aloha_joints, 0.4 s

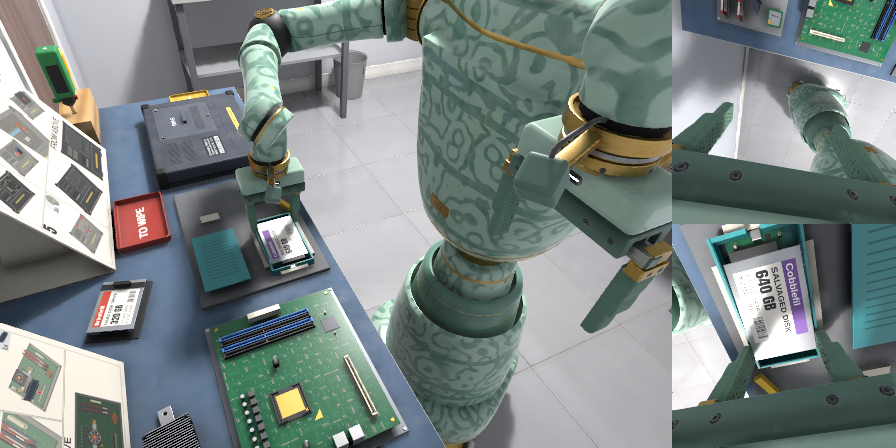R joints 89 28 -94 104 -134 103 -45, 460 -99 38, 1 -3 -100, 100 0 1, 69. L joints 21 134 4 129 162 -91 57, 323 339 304, 0 0 -100, 0 -100 0, 110. Torso joints 280. Base. Camera 602 497 588, -30 -67 -68, -92 40 2
[0.374, 2.345, 0.066, 2.245, 2.830, -1.591, 0.993, 1.00, 1.556, 0.494, -1.638, 1.816, -2.346, 1.796, -0.794, 0.63, 0.280, 0.000, 0.000, 0.000]

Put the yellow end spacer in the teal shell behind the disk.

[0.375, 2.344, 0.065, 2.245, 2.830, -1.592, 0.992, 1.00, 1.562, 0.484, -1.643, 1.811, -2.346, 1.804, -0.792, 0.77, 0.280, 0.000, 0.000, 0.000]
